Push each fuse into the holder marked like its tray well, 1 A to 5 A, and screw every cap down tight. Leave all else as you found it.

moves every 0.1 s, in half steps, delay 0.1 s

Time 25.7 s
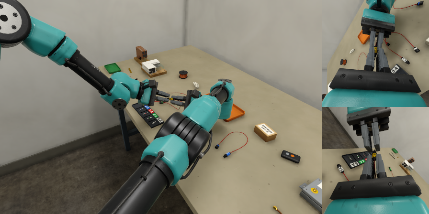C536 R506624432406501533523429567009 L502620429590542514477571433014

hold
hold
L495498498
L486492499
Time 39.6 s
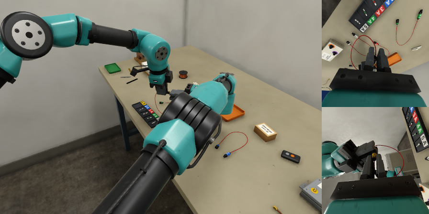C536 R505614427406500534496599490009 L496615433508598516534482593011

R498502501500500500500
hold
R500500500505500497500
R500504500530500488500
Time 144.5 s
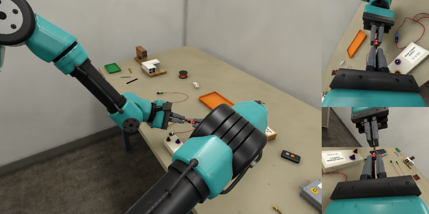C536 R524627398406500533524429567009 L514622396590541512476571433004

L510502497500498500500
L510502497
L510502497
L510500497
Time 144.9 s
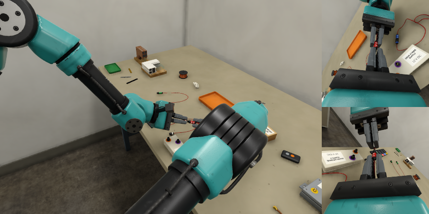C536 R524627398406500533524429567009 L516622395590541512477571433004

L510500497
L506500499
hold
L502498499
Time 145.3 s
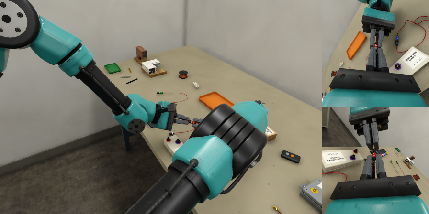C536 R524627398406500533524429567009 L518622395590541512477571433004

hold
hold
L504500500
L508500498
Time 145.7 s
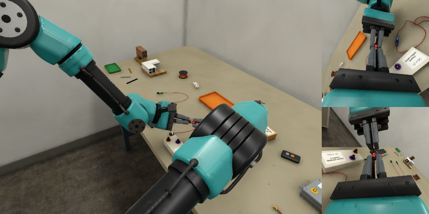C536 R524626398406500533524429567009 L518622395590541513477571433004

L511500496
L515500494
L515500494
L513500495
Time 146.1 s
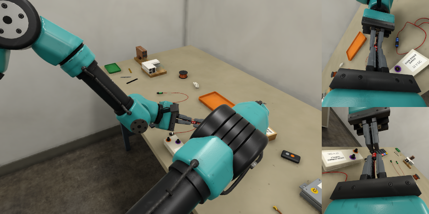C536 R525626397406500533524429567009 L520622394590542513477571433004

hold
L508500498
hold
L506500499
hold
L500500500
L497500502
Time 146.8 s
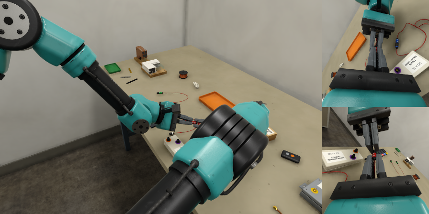C536 R525626397406500533524429567009 L520622394590542513477571433004

L497500502
L497500502500500500512
hold
hold
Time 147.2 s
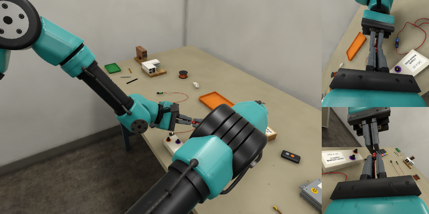C536 R524627398406500533524429567009 L520622394590542513477571433008

hold
hold
L495498498
L486494499
L472486507504496500500
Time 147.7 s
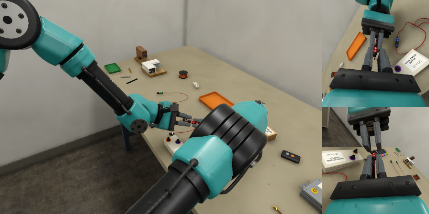C536 R524626398406500533524429567009 L519622394590542513477571433016

L461482517511488499500
L457484538521476500500
L457486558531466503500
L460490568534458508500
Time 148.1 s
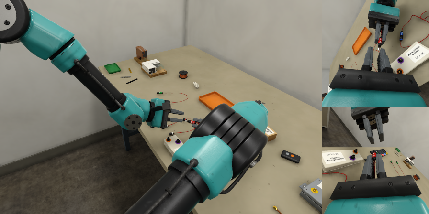C536 R524627398406500533524429567009 L511618398588540525483576438016

L464492571535454513500
L466496567531450519500
L471500562525450525513
L479506557519450530500
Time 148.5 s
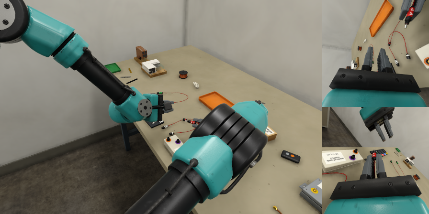C536 R524627398406500533524429567009 L503616413570536562494589455016

L484510553512450534500
L490516544502452536500
L500522537488456536500
L510528531478460535500
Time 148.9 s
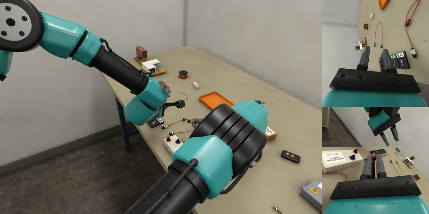C536 R524627398406500533524429567009 L499619426528544585485590458029

L519532522467466535500
L528540514456474532500
L538544506446484523500
L547548499440494515500
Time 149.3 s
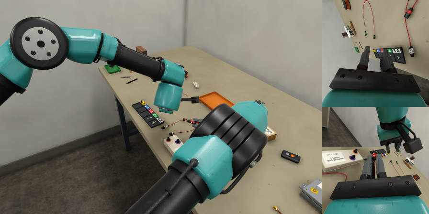C536 R524627398406500533524429567009 L504627430495569572477569431029

L554548495438506507500
L557548491439516497500
L557544491442520491500
L551540492449520487500
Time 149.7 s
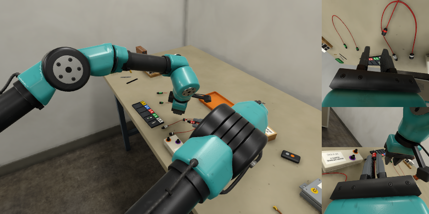C536 R524627398406500533524429567009 L514636428493592538472535411029

L537528493464516488500
L522518495480510493500
L511508496491506496500
hold
